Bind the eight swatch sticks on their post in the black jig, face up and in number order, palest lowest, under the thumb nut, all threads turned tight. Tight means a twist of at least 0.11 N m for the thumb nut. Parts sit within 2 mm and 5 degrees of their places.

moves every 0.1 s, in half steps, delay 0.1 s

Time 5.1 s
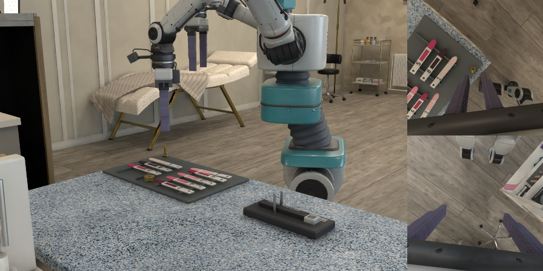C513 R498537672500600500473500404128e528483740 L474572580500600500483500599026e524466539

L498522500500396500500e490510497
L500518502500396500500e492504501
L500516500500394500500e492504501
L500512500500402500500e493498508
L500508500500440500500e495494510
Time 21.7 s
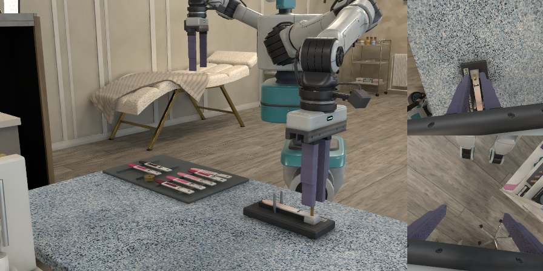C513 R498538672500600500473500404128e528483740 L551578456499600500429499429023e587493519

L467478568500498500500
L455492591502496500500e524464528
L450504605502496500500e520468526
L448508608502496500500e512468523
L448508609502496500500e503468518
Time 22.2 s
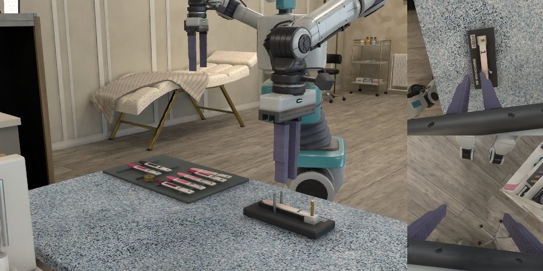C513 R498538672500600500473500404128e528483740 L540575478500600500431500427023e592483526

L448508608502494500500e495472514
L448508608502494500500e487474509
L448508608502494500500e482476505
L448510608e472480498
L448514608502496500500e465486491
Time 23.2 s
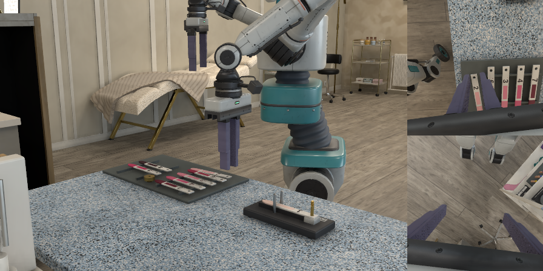C513 R497538672500600500473500404128e528483740 L516585529501600500437501422023e577473525

hold
L500502500
hold
hold
L500506500
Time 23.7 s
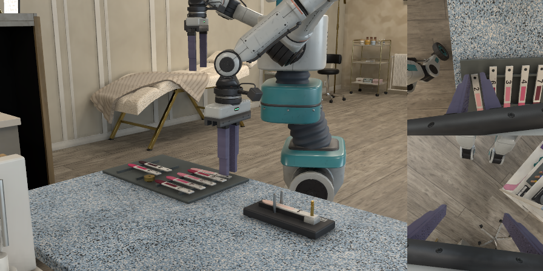C513 R498538672500600500473500404128e528483740 L516588529500600501438500422023e575474524

L502514502
L502516502
L500514502
L500508500
hold
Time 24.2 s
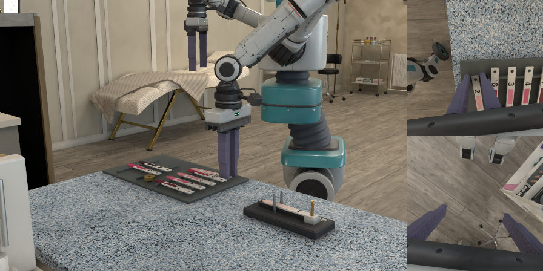C513 R498538672500600500473500404128e528483740 L516591530500600501438500422023e573475523

L500502500500498500500
hold
hold
L500502498500500498489
hold
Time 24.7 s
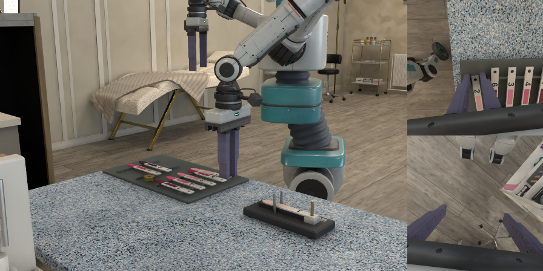C513 R498538672500600500473500404128e528483740 L516591530500600500438500421023e573475523

L500502500500500500500
hold
L502502500
hold
L502496500
L502470500
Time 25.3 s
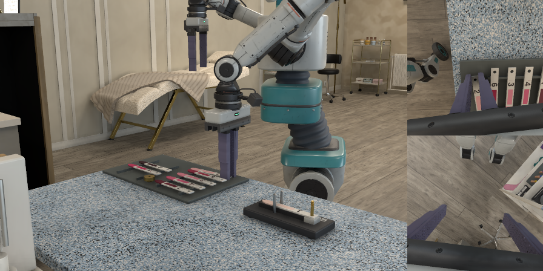C513 R498538672500600500473500404128e528483740 L516591530500600500438500422016e572475523

L502440494e541486519
L514422467500502500500e562486529
L531422434e570490533
L547448407502504500500e562502527
L554478390500504500500e545516511
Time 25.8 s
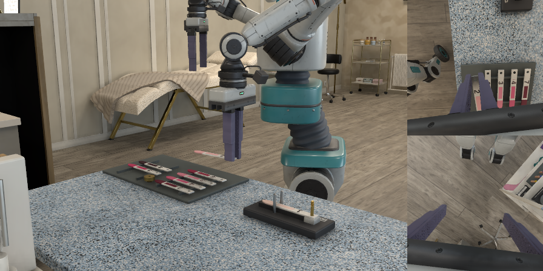C513 R498538672500600500473500404128e528483740 L519576522500600500437500422016e585472529

L559496382498504500500e532524500
L559500380498506500500e522526496
L557502380498506504500e521534491
L555502380497506510500e523542490
L555502378497506514500e519548485
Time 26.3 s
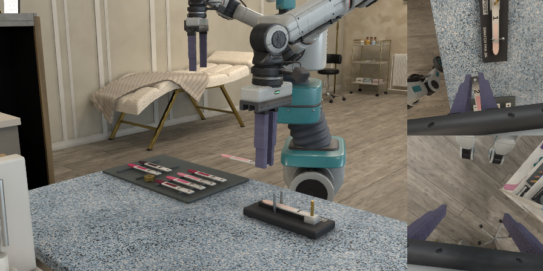C513 R498538672500600500473500404128e528483740 L535573491498600502434500425016e594479530

L555502380497506514500e511554481
L550506389497506512500e498554476
L543510403495504512500e490548475
L529516430495502508500e487540479
L515518457498502504500
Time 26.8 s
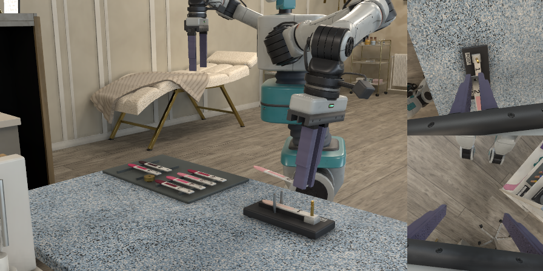C513 R498538672500600500473500404128e528483740 L549574461484599501431490428016e596493524

L505514480
L501506492498500500500
L500500498
hold
L500500500
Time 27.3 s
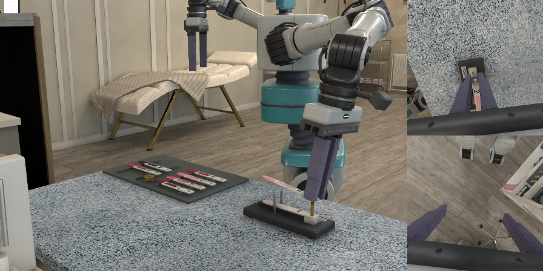C513 R498538672500600500473500404128e528483740 L551577456482598500431488429016e595497522

L500508500
L502514500
L502516500500498500500
L502514500
L502514498500498500500
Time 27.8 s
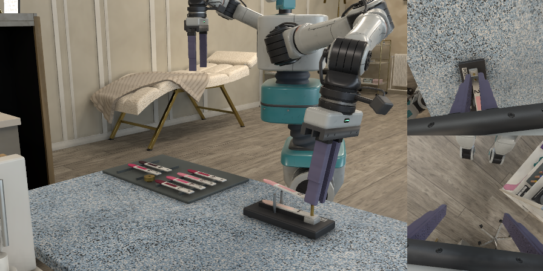C513 R498538672500600500473500404128e528483740 L551579456482598500431488429016e595498522

L500516500500500498500
L498520500499502488500
L498520500500502478500
L498516500500502476500
L500510500499502480500
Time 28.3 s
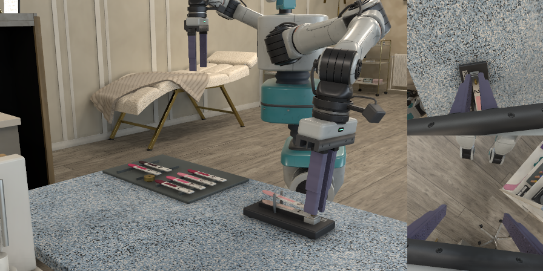C513 R498538672500600500473500404128e528483740 L551584455491600500430494429016e591498520

hold
L500502500
hold
L500500500
L500500500500500500510
L500500500500500500507
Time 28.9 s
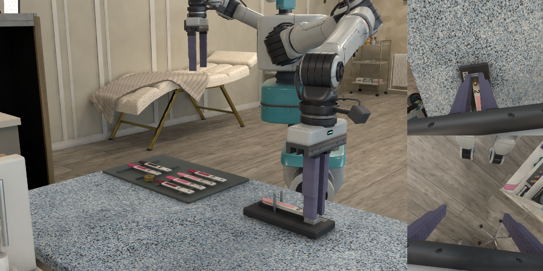C513 R498538672500600500473500404128e528483740 L551585455499600500429500429016e587496518

hold
hold
L500496500
L498484500
L500472500
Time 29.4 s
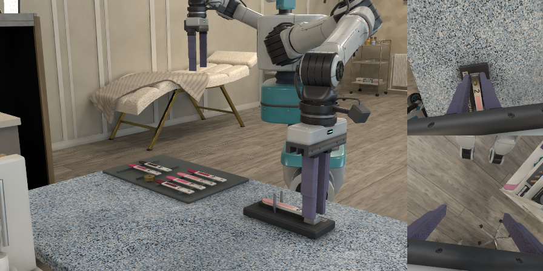C513 R498538672500600500473500404128e528483740 L551585455499600500429500429023e587496518

L500462500
L496458504
L480464525e509478511
L460474549e513472515
L440488574e509470515
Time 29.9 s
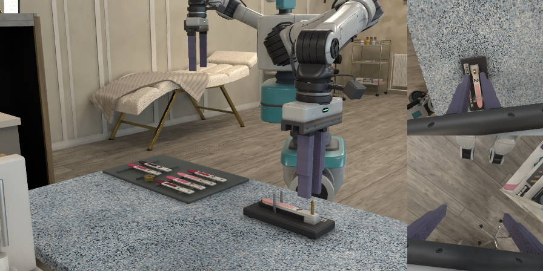C513 R498538672500600500473500404128e528483740 L548575459500600500429500429023e588491520

L427500589e503470512
L421508596e495476508
L421510596502500500500e486478503
L421510596e478482498
L421510594e470488494
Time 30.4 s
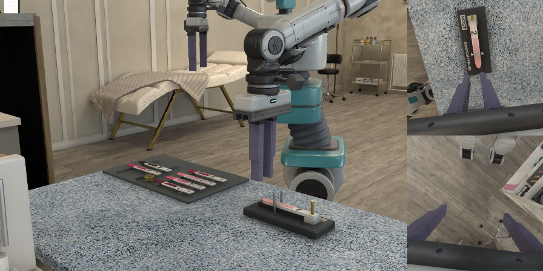C513 R498538672500600500473500404128e528483740 L528576483500600500429500429023e587483523

L423512597e465492491
L425514595e457496487
L434524583e453502485
L445534566e453510483
L465538540e465514485
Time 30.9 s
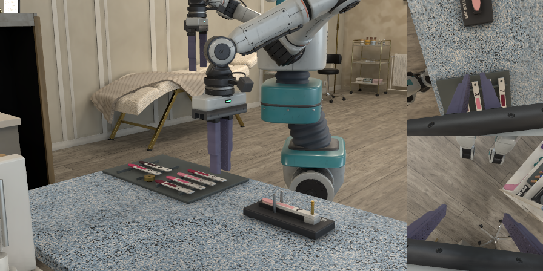C513 R498538672500600500473500404128e528483740 L509581508500600500429500429023e577481521

L485534517e479512490
L498522506
hold
hold
hold
L498506502
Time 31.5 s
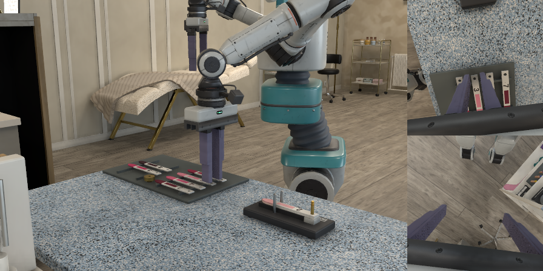C513 R498538672500600500473500404128e528483740 L505586512500600500429500429023e571483518

L498512506
L500516504
L502514502
L500508500
hold
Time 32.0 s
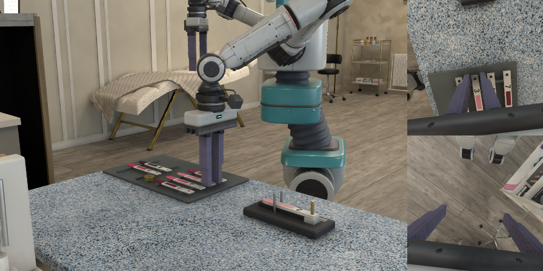C513 R498538672500600500473500404128e528483740 L505589512500600500429500429023e570484518

hold
hold
L500500500500500500489
hold
hold
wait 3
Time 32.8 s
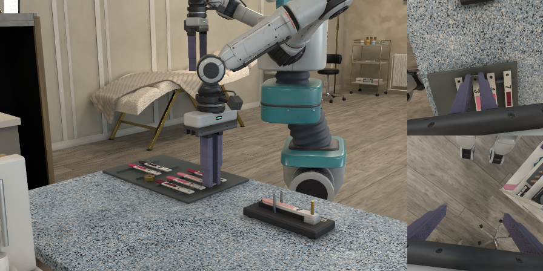C513 R498538672500600500473500404128e528483740 L505590512500600500429500429016e570484518

L502486500
L502460500
L511438485
L531428462e547482519
L551440438e555490520
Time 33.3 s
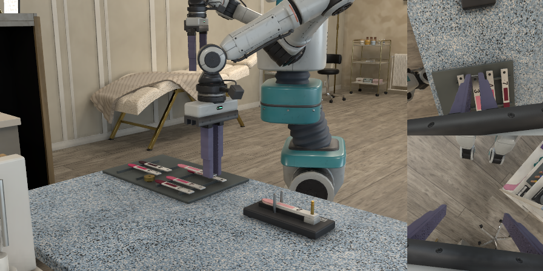C513 R498538672500600500473500404128e528483740 L506582511500600500429500429016e573481520

L568468419e553498518
L575488409e543506513
L577498407e535512509
L577500407498500502500e534516506
L575500407498500506500e536524505
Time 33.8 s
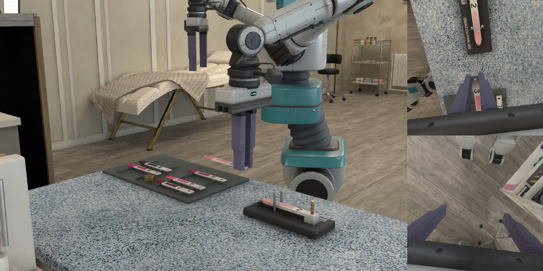C513 R498538672500600500473500404128e528483740 L524573490499600501429500429016e586482524

L575500407499500510500
L573502407499500514500
L567504413497500516500
L560506424497500514500
L546510441497500510500
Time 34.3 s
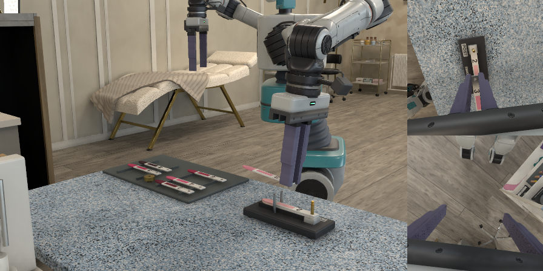C513 R498538672500600500473500404128e528483740 L543574465488599501430492429016e595491524

L527518462500500506500
L514516479
hold
L502500498498500500500
L500500500
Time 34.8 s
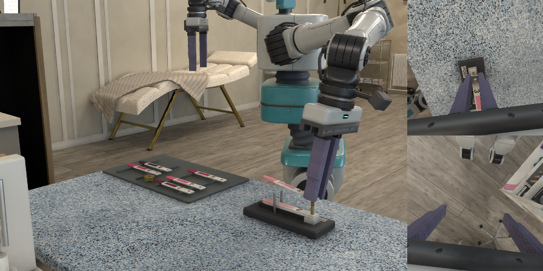C513 R498538672500600500473500404128e528483740 L551577456483599501430488429016e594497522

hold
L500504502
L500512502
L502516500500498500500
L502514498502496500500
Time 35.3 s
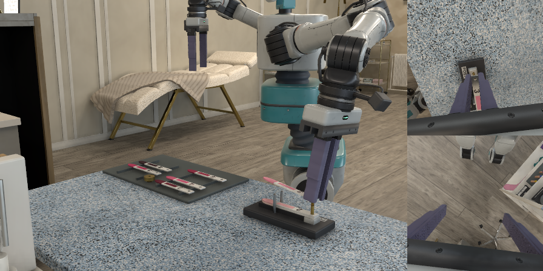C513 R498538672500600500473500404128e528483740 L551578456483598500430488429016e595497522

L502514500e502514498
L502516500
L500518500498500494500
L498516500499502482500
L498514500500504476500
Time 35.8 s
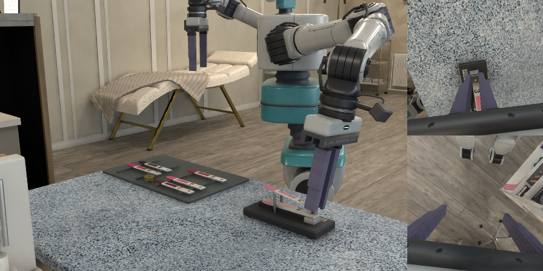C513 R498537672500600500473500404128e528483740 L551582456484599500432489428016e595500521

L498510500500502478500
L500506500499500486500
hold
hold
L500500500500500500500
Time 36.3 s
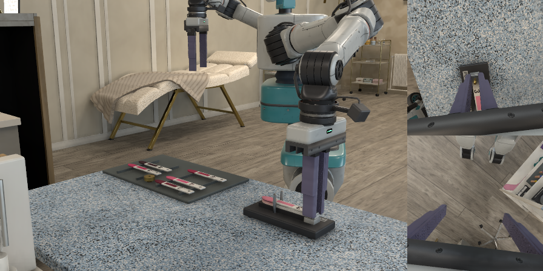C513 R498538672500600500473500404128e528483740 L551585456500600500430500429016e587497518

L500500500500500500510
L500500500500500500507
hold
hold
L500498500
L500486500
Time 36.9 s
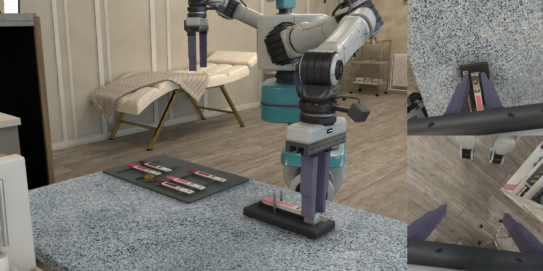C513 R498538672500600500473500404128e528483740 L551585456500600500430500429026e587497518

L500474500
L498464500
L496462504
L478466520
L455474545e505476510
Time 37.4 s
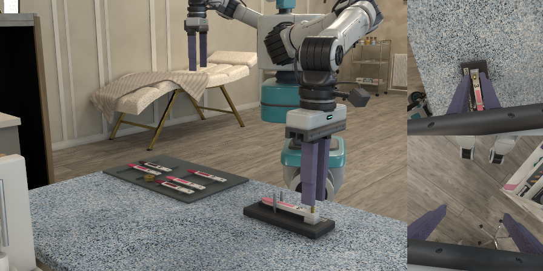C513 R498538672500600500473500404128e528483740 L551578456499600500430500429023e587493519

L431488567e501474510
L418500580e494476506
L412508584e484480501
L412510586502502500500e476486496
L412510586e469490492
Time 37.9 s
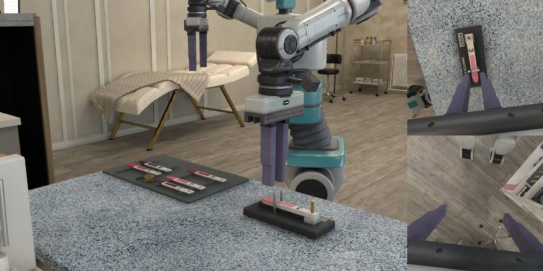C513 R498538672500600500473500404128e528483740 L532575474500600499430499429023e586486522

L412510586e463492489
L412512586e455498487
L414514584e449504484
L422524575e447512482
L437534560
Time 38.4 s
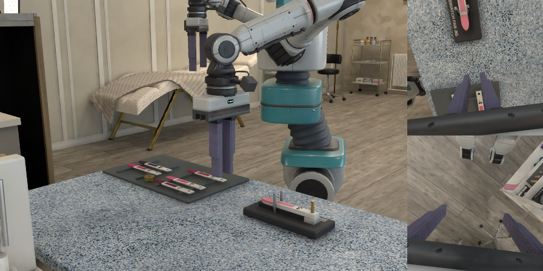C513 R498538672500600500473500404128e528483740 L508578497500600500429500430023e575485519

L463538537
L485536517
L496522504
hold
hold
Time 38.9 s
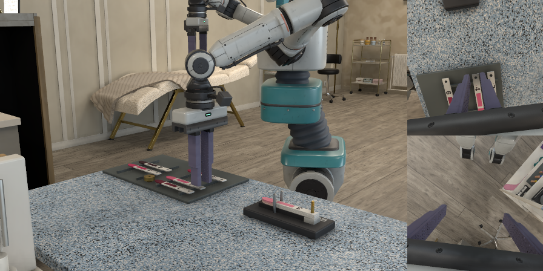C513 R498538672500600500473500404128e528483740 L499587506500600500429500430023e567488516

hold
L500506500
L500512500
L500514500
L500514500
hold
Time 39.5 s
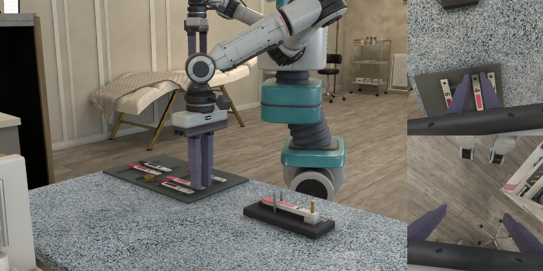C513 R498538672500600500473500404128e528483740 L499589506500600500429500430023e566488516

hold
hold
L500500500500500500489
hold
hold
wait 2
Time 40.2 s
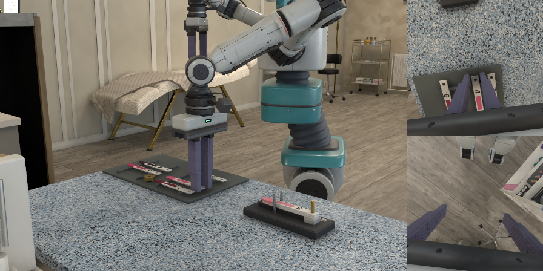C513 R498538672500600500473500404128e528483740 L499590506500600500429500430017e566489515

hold
L500486500
L502458498
L515438487e529486510
L537430467e545482515
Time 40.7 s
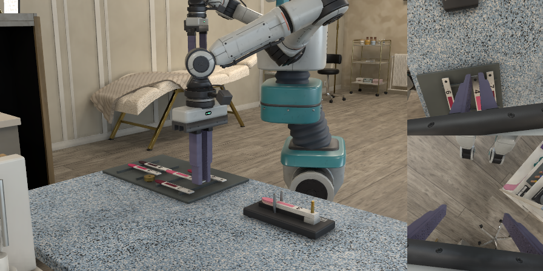C513 R498538672500600500473500404128e528483740 L499584506500600500429500430016e567487516

L558442444e553482518
L575466427e553488518
L586488420e549498516
L588498418e543506511
L586500418498498502500e539512509
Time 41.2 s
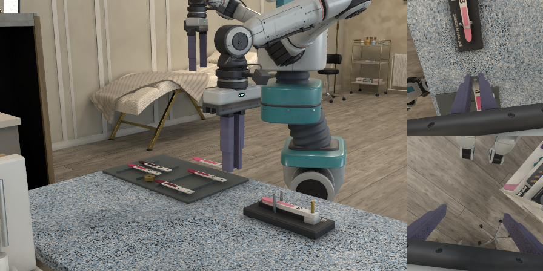C513 R498538672500600500473500404128e528483740 L518573488499600501429500430016e581484521

L584502418498498506500e543518511
L584502418499500512500e543526509
L582500418499500514500e542534507
L578502421499500514500
L569506431499500512500
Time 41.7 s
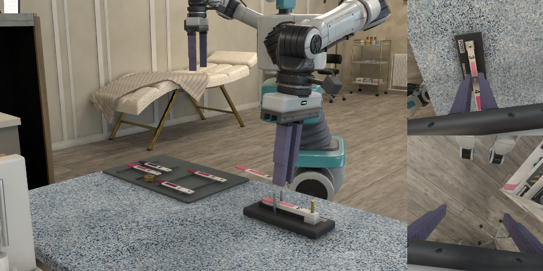C513 R498537672500600500473500404128e528483740 L541574466490599501430493429016e593491523

L552512448497500510500
L533518466498500506500
L515516481498500504500
hold
hold
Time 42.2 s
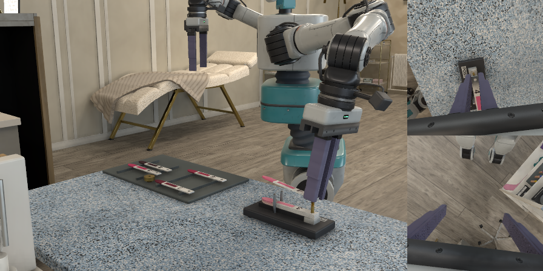C513 R498538672500600500473500404128e528483740 L551577455482598500431488429016e595498522

L500498500
hold
L502504500
L502510502
L502514502502498500500
L502514500
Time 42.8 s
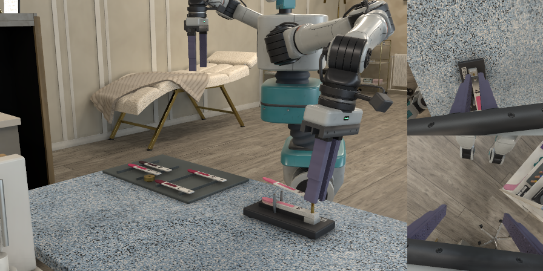C513 R498538672500600500473500404128e528483740 L551578456482598500431487429016e596499522

L502516500500498498500
L500516500
L500516500500500494500
L498514500499502484500
L498510500500502476500
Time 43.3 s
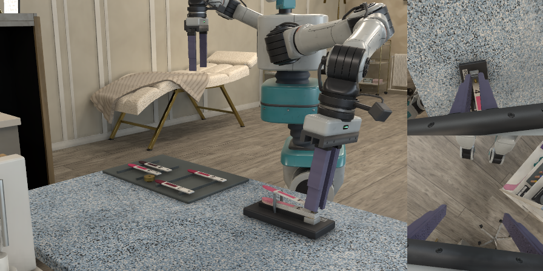C513 R498538672500600500473500404128e528483740 L551582456484599500431489428016e595500521

L498506500500502478500
L500504500499502486500
L500502500500500494500
L500500500
hold
